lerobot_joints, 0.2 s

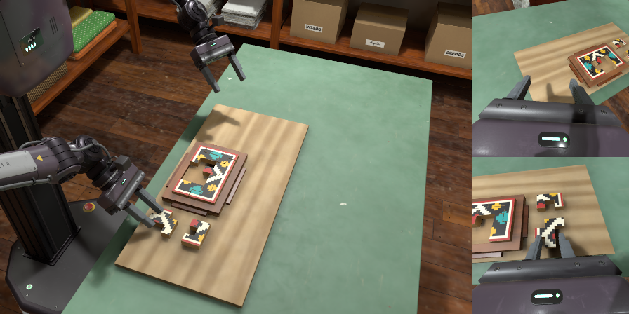R joints 73 58 -118 126 -5 -65 -71, 455 -164 855, 72 -1 -69, -1 -100 0, 33. L joints 57 92 -80 126 -19 -10 -99, 489 256 956, 66 -40 -64, -51 -86 0, 80. Torso joints 738. Base. Camera 829 -714 1668, -22 68 -70, 95 32 2
{"right_j1.pos": 72.5, "right_j2.pos": 57.9, "right_j3.pos": -118.2, "right_j4.pos": 126.2, "right_j5.pos": -4.5, "right_j6.pos": -64.9, "right_j7.pos": -71.1, "right_grip.pos": 30, "left_j1.pos": 56.9, "left_j2.pos": 91.6, "left_j3.pos": -80.5, "left_j4.pos": 126.5, "left_j5.pos": -18.8, "left_j6.pos": -9.5, "left_j7.pos": -98.9, "left_grip.pos": 73, "t1.pos": 738.1, "forward.pos": 0.0, "left.pos": 0.0, "turn_left.pos": 0.0}

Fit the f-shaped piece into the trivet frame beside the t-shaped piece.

{"right_j1.pos": 72.4, "right_j2.pos": 57.8, "right_j3.pos": -118.1, "right_j4.pos": 126.2, "right_j5.pos": -4.6, "right_j6.pos": -65.1, "right_j7.pos": -71.0, "right_grip.pos": 14, "left_j1.pos": 56.9, "left_j2.pos": 91.6, "left_j3.pos": -80.5, "left_j4.pos": 126.4, "left_j5.pos": -18.8, "left_j6.pos": -9.5, "left_j7.pos": -98.9, "left_grip.pos": 73, "t1.pos": 738.1, "forward.pos": 0.0, "left.pos": -0.1, "turn_left.pos": 0.0}
